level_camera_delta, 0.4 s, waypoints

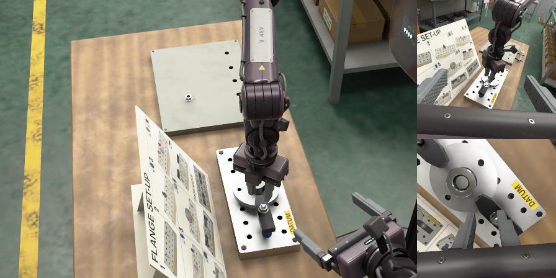R 76 1122 939, 1 100 4, 87 1 -49, 30. L 171 868 666, -46 28 84, 85 -13 51, 110. Base. Camera 1208, -3 71 70, 100 4 0

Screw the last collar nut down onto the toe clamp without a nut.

R459493609526454491500 L500500501500500500500 B500500500
